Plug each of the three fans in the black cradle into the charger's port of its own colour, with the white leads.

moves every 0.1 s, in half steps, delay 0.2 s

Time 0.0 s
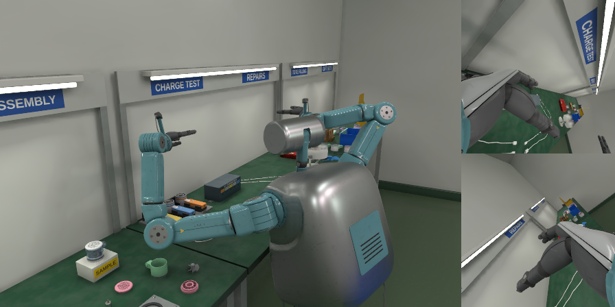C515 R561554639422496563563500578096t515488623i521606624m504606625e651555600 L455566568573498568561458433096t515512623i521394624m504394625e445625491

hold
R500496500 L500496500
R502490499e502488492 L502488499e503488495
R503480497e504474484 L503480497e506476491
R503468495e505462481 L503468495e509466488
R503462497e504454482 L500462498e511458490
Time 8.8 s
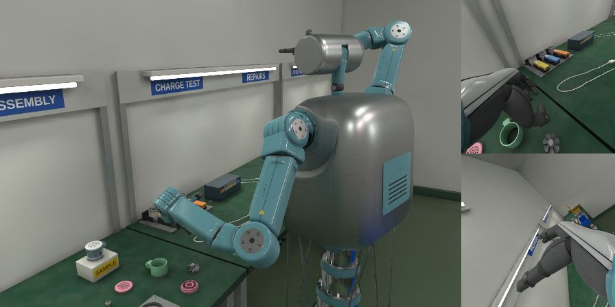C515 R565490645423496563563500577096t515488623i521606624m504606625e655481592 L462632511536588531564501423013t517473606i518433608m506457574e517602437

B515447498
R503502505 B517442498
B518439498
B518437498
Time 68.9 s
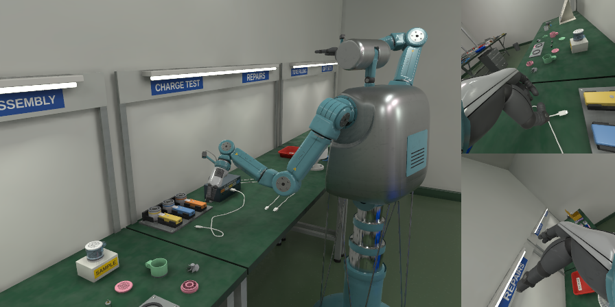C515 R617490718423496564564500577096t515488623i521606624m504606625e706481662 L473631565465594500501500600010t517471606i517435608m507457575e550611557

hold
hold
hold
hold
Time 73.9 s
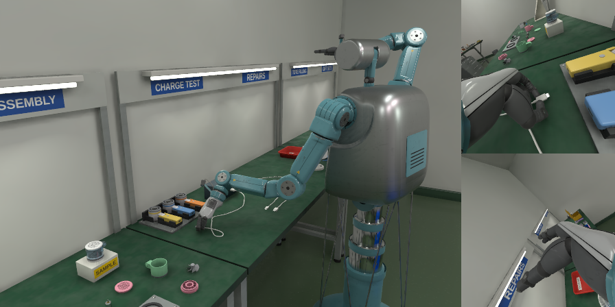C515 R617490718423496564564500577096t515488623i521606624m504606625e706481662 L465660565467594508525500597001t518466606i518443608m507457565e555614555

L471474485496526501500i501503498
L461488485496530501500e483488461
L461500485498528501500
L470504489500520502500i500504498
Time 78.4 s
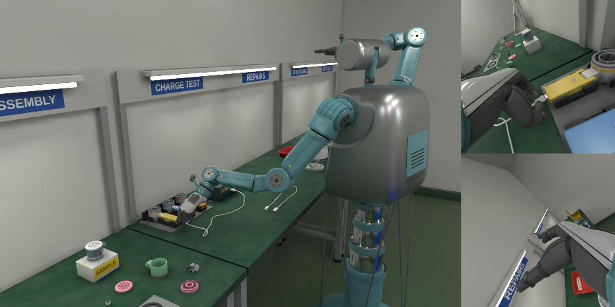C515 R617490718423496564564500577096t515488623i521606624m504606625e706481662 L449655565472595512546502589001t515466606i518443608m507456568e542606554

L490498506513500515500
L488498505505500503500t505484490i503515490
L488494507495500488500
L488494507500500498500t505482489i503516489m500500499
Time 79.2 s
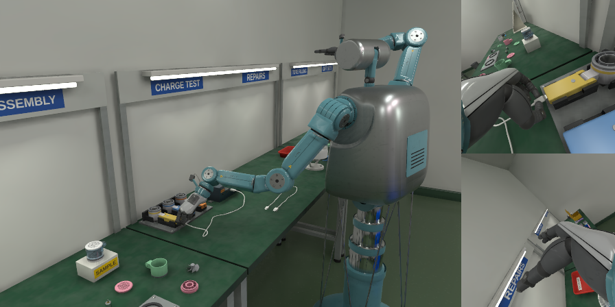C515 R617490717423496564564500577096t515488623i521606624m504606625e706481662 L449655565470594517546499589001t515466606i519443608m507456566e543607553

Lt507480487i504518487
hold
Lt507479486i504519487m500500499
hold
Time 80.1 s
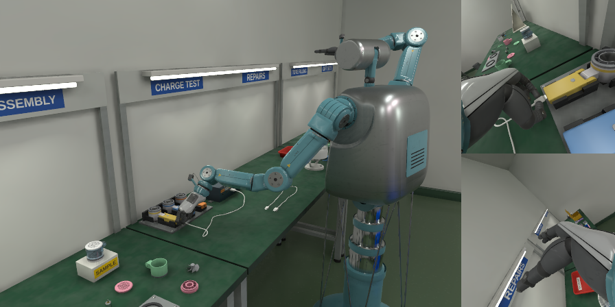C515 R617490718423496564564500577096t515488623i521606624m504606625e706481662 L449655565474595515546498589002t516466607i518443608m507455564e542606553

L526500484t505489494i502508496
L530500485500502500500t502493496i501504498
L537500484500506500500t501495497i500503499e531516464
L547500482500510500500e544520453
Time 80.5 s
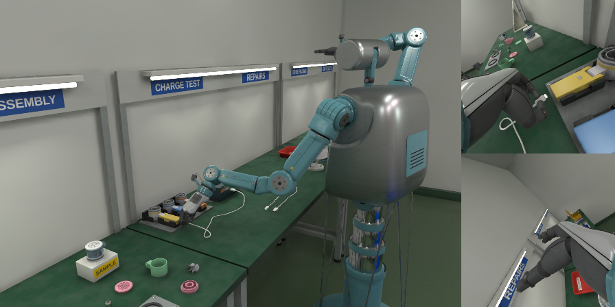C515 R617490718423496564564500577096t515488623i521606624m504606625e706481662 L454654562474595515546499589002t519467607i519444608m507455563e547609549

L558500483501518502500
L570500484501524502500
L574498483501526502500t501493496i501504498
L574500484501526502500i501505498
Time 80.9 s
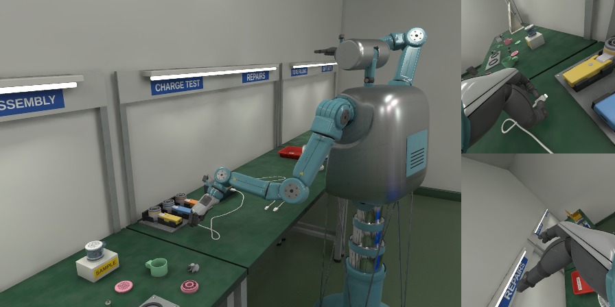C515 R617490718423496564564500577096t515488623i521606624m504606625e706481662 L466654558474595519557499582002t519467607i519444608m507455563e559614538

L570502484501526502500t501492495i501506497
L557506487501524502500t501491495
L539514491502520500500t501494496i501504498
L522522495500514500500t500495497i500502499e521492470
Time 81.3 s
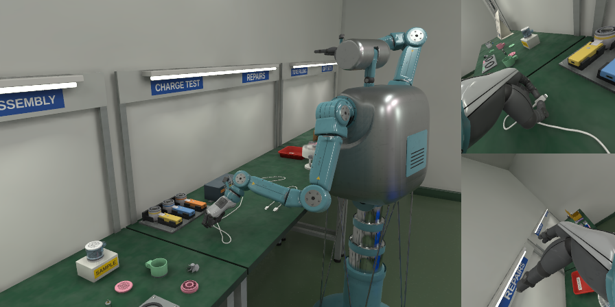C515 R617490718423496564564500577096t515488623i521606624m504606625e706481662 L480654555476594524571500570002t519467607i519444608m507455563e574614525

L509526498500512500500
L502524500502510500500m500500501
L500518500
L498510500500502502500
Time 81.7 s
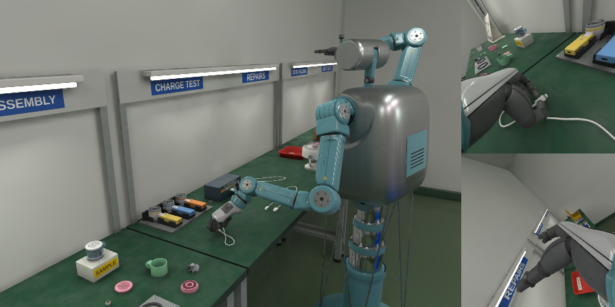C515 R617490718423496564564500577096t515488623i521606624m504606625e706481662 L483659555479594527577499563002t519466607i518443608m507455563e577613521

hold
hold
hold
Lt500498499i500502500
L500500500t499500500i500501500
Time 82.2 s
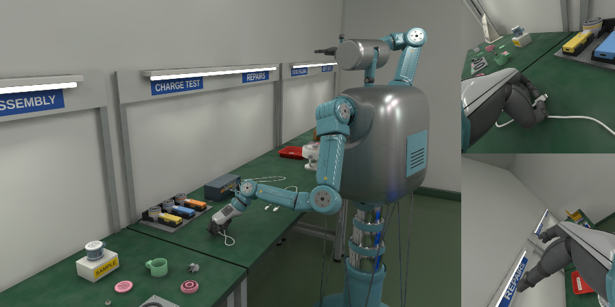C515 R617490718423496564564500577096t515488623i521606624m504606625e706481662 L483660555478594527578500562002t519466607i518443608m507455564e577613521

Lt500501500i500499500
Lt500502500i500498500
Lt500503500i499497499
Lt500503500i499497500
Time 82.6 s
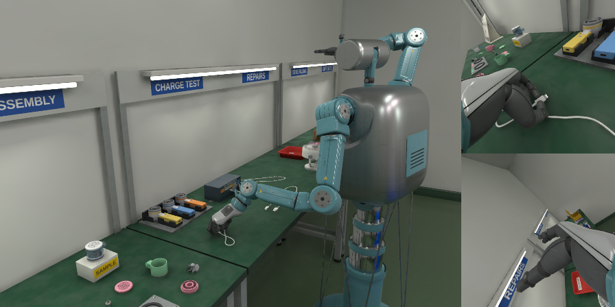C515 R617490718423496564564500577096t515488623i521606624m504606625e706481662 L483660555478594527578500563004t518467607i518442608m507455564e577613521

Lt499504500i499494500m500501504
Lt499502500m500500506
Lm499500506
Lm499500506
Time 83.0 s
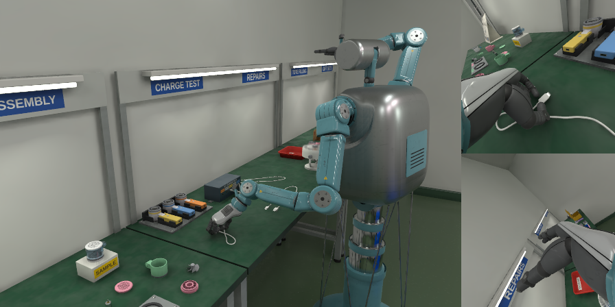C515 R617490718423496564564500577096t515488623i521606624m504606625e706481662 L483660555478594527578500563011t518472607i518436608m507456567e577613521

L500496500m500501505
L500490500
L503482497
L508474492
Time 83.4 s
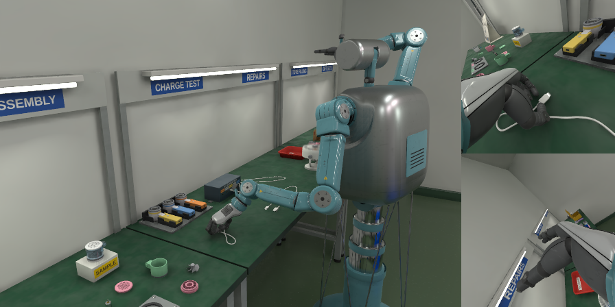C515 R617490718423496564564500577096t515488623i521606624m504606625e706481662 L483659555478594527578500563011t517472607i517435608m506456573e577613521

L514472485
L522472476
L522476474500500498500
L519484480
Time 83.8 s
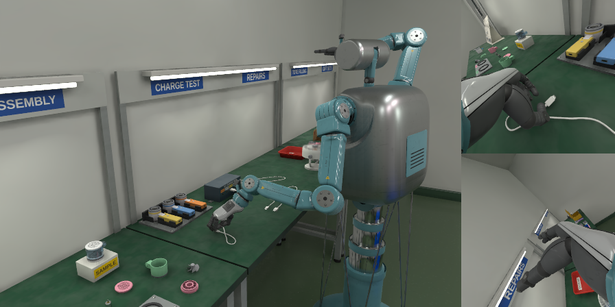C515 R617490718423496564564500577096t515488623i521606624m504606625e706481662 L486654552478594527578500563011t517472607i517435608m507456574e580612517

L511490488
hold
hold
hold
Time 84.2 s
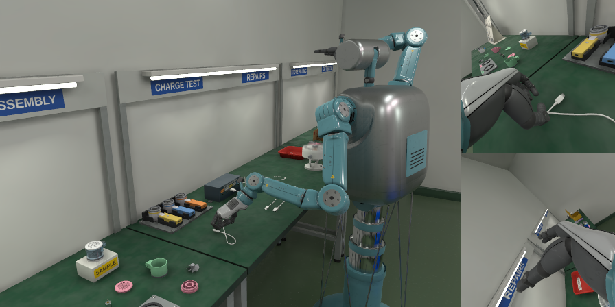C515 R617490718423496564564500577096t515488623i521606624m504606625e706481662 L489651549479594527578499563011t517472607i517435608m507456574e582610514

L500500502500496500500
L501500504500488500500
L502500509498478500500e495516530
L501498513498470500500e490520541
L501500515500466500500
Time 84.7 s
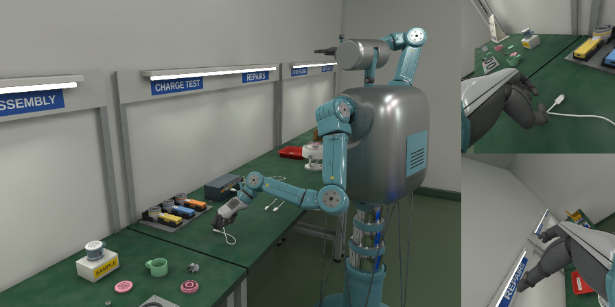C515 R617490718423496564564500577096t515488623i521606624m504606625e706481662 L489651550477594525572500569011t517472607i517435608m507456574e582612518

L501502513500468500500
L502502511500476500500
L501500506498484500500
L501502504498492500500
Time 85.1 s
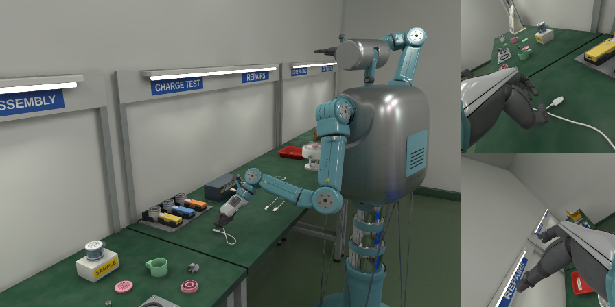C515 R617490718423496564564500577096t515488623i521606624m504606625e706481662 L489651552472594519556500583011t517472607i517435608m507456574e580616528

hold
L500500500
hold
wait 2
L498504500500504500500
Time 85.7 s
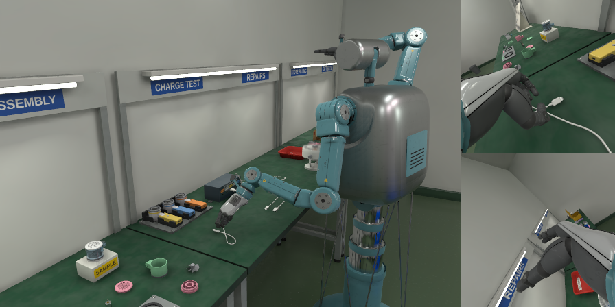C515 R617490718423496564564500577096t515488623i521606624m504606625e706481662 L489651552471594518553500585011t517472607i517435608m507456574e580617529

L496510499500512500500
L494520501502522500500
L491526502502528500500
L491530502500528500500
L493530503500526500500
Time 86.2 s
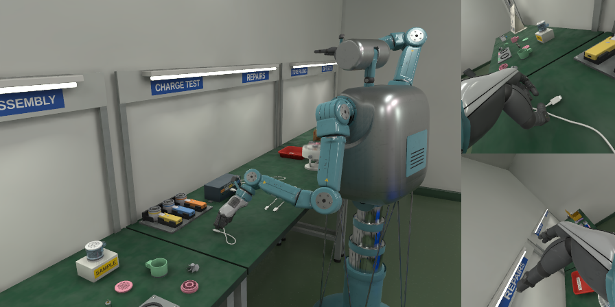C515 R617490718423496564564500577096t515488623i521606624m504606625e706481662 L488654553473594521562500579011t517472607i517435608m507456574e581615525

L496528501502518500500
L498524501502510500500e499494487
L498518500e497496493
L500512500
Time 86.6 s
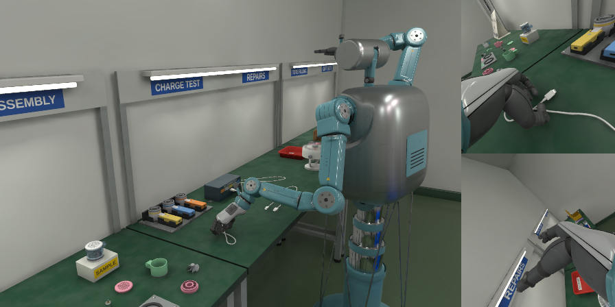C515 R617490718423496564564500577096t515488623i521606624m504606625e706481662 L487660553477594526573499568011t517472607i517435608m507456574e580614521

hold
hold
Li501503500
Li501505500
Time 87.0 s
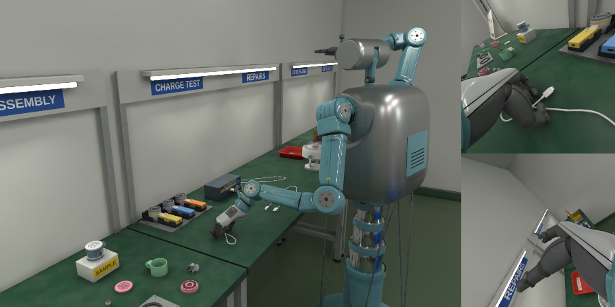C515 R617490718423496564564500577096t515488623i521606624m504606625e706481662 L487662553477594526574500567010t518471606i517435608m507456574e580613521

Li501505500
Li501505500
Li500505500
Li500505500
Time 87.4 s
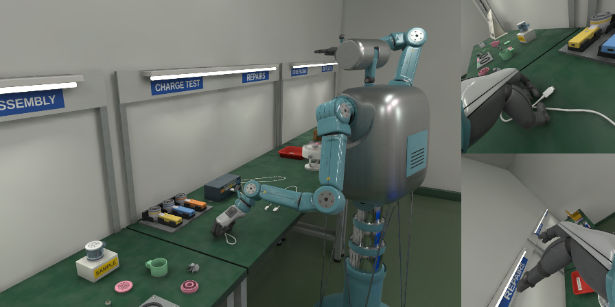C515 R617490718423496564564500577096t515488623i521606624m504606625e706481662 L487662553477594526574499567007t518471606i519440608m507456574e580613521

Li500505500
Li501505500
Li501505499
Li501505499
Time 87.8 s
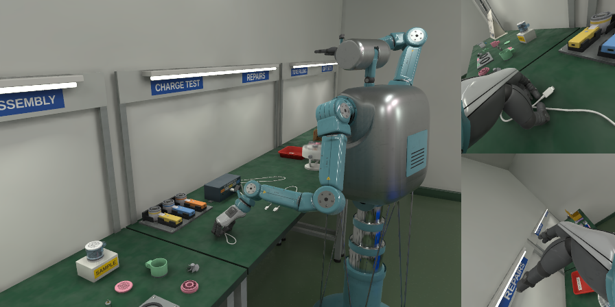C515 R617490718423496564564500577096t515488623i521606624m504606625e706481662 L487662553477594526574499567004t518471606i519447608m507456574e580613521

Li500501499
Lt500496499i500503498m500500499
Lt500492498i501505496m500500497
Lt501491498i502507496
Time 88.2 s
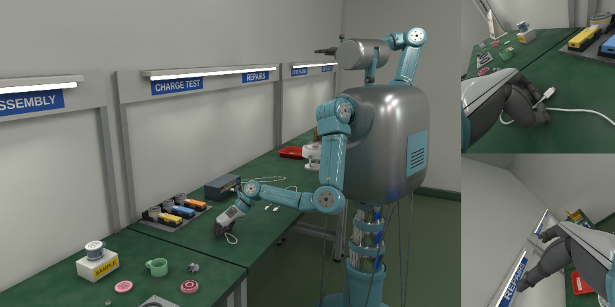C515 R617490718423496564564500577096t515488623i521606624m504606625e706481662 L487662554477594526574499567002t518470605i519450607m507456574e580613521

L497506497t500492498i501507496m500500497
Lt500493498i502507496m500500497
Lt500493498i502508495m500500497
Lt500492497m500500497
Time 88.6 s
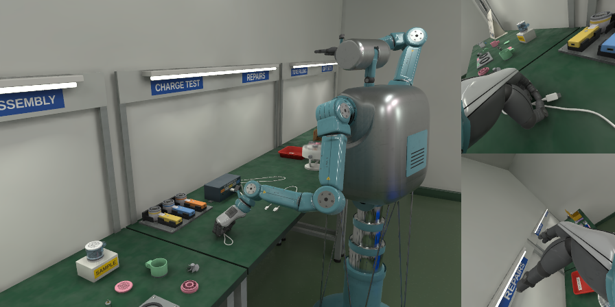C515 R617490718423496564564500577096t515488623i521606624m504606625e706481662 L487662554477594526574499567000t519465605i520452606m507456570e580613521

Lm500500497
Lm500500497
Lm500500497
Lm500500497
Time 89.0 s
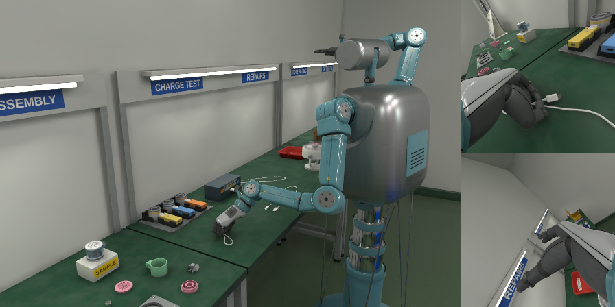C515 R617490718423496564564500577096t515488623i521606624m504606625e706481662 L487662554477594526574499567000t519464605i520453607m507456566e580613521

L499504498t500493497i501506495m500500499
L499502498t500498499i500498498m500500502
L500498498t499504502i498487501m499500506
L500492498t499507503i497483501m499500506
